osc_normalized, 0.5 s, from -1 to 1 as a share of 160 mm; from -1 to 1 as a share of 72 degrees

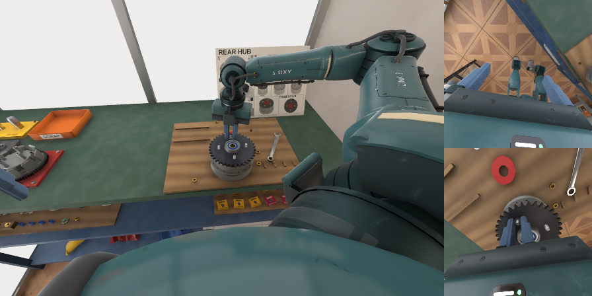R 400 -326 109, 0 0 -100, -79 -61 0, 14. L 377 177 261, 0 0 -100, 0 -100 0, 110. Base. Head -38 47. Camera 92 -49 485, 54 -42 -73, -61 -79 0

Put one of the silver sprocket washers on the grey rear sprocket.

[0.000, 0.000, 0.000, 0.000, 0.000, 0.000, 0.48, 0.000, 0.000, 0.000, 0.000, 0.000, 0.000, -1.00, 0.000, 0.000, 0.000, 0.000, 0.000]
